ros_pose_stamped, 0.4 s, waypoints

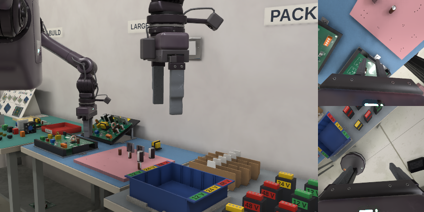R 389 -424 322, 0 0 -100, 0 -100 0, 110. L 276 413 71, 0 -1 -100, -39 -92 0, 27. Base. Camera 230 -999 409, 24 96 -16, 97 -24 0
right_pose: {position: {x: 0.3887, y: -0.4236, z: 0.3221}, orientation: {x: -1.000, y: 0.000, z: 0.001, w: 0.000}}
right_gripper: {position: 0.1100}
left_pose: {position: {x: 0.2765, y: 0.4134, z: 0.0710}, orientation: {x: 0.980, y: -0.199, z: 0.002, w: 0.003}}
left_gripper: {position: 0.0267}
base: {forward: 0.0000, left: 0.0000, turn_left: 0.000}

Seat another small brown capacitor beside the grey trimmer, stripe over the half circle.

right_pose: {position: {x: 0.3892, y: -0.4235, z: 0.3220}, orientation: {x: -1.000, y: 0.000, z: 0.000, w: 0.000}}
left_pose: {position: {x: 0.3417, y: 0.3557, z: 0.0710}, orientation: {x: 0.993, y: 0.119, z: 0.000, w: 0.002}}
